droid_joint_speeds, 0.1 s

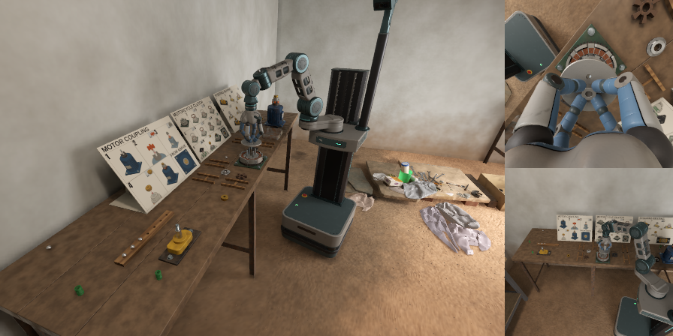R joints 38 -14 20 97 0 63 50, 549 -269 133, -1 0 -100, 27 -96 0, 20, tips 0 -20 156, 20 0 154, 0 19 155, -19 0 156. Torso joints 567. Base. Camera 1525 419 617, -72 -50 -49, -57 82 -1

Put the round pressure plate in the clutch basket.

[-0.02, 0.00, 0.06, 0.01, 0.00, -0.08, 0.03, 0.97, 0.000, 0.000, 0.000, 0.000, 0.000, 0.000, 0.000, 0.000, 0.000, 0.000, 0.000, 0.000, 0.000, 0.000, 0.000, 0.00]
